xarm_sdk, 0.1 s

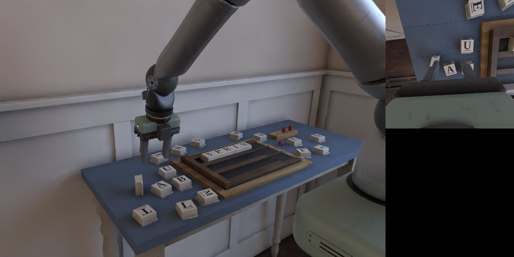R 500 307 893, 24 -1 -97, -1 -100 1, 54. Base. Camera -154 639 1212, 78 -55 -31, -57 -82 1
arm.set_servo_cartesian([500.3, 306.6, 892.6, 179.7, -13.7, -0.5])
arm.set_gripper_position(419)
base.move(0.0, 0.0, 0.0)

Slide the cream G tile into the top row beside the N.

arm.set_servo_cartesian([503.6, 322.3, 888.8, 179.6, -18.8, -25.3])
base.move(-0.1, 0.2, 0.0)
